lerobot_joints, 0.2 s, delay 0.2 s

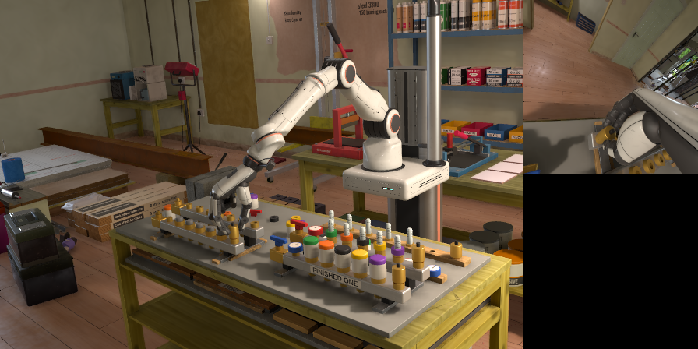R joints -4 45 71 -49 47 52, 844 -12 121, 0 1 -100, 80 -60 -1, 21, tips 16 45 176, 34 87 177, 9 87 177, -14 58 83, -31 58 75. Torso joints 535. Base. Camera 1916 1269 742, -66 -70 -27, -71 70 -8
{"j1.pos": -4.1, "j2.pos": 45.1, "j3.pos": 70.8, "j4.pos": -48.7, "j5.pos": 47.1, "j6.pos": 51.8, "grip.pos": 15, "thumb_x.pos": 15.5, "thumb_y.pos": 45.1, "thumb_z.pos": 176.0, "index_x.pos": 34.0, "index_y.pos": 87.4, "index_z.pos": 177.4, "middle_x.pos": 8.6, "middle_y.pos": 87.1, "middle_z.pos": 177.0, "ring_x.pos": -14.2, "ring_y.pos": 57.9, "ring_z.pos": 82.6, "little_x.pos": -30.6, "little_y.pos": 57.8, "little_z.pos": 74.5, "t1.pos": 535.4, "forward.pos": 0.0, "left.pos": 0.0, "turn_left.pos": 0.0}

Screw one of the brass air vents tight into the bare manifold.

{"j1.pos": -4.8, "j2.pos": 45.9, "j3.pos": 69.4, "j4.pos": -50.8, "j5.pos": 50.1, "j6.pos": 54.6, "grip.pos": 4, "thumb_x.pos": 28.8, "thumb_y.pos": 73.5, "thumb_z.pos": 165.5, "index_x.pos": 31.4, "index_y.pos": 75.9, "index_z.pos": 173.7, "middle_x.pos": 8.0, "middle_y.pos": 74.1, "middle_z.pos": 171.3, "ring_x.pos": -14.2, "ring_y.pos": 59.9, "ring_z.pos": 79.5, "little_x.pos": -30.9, "little_y.pos": 59.5, "little_z.pos": 72.0, "t1.pos": 535.4, "forward.pos": -0.1, "left.pos": -0.2, "turn_left.pos": 0.0}
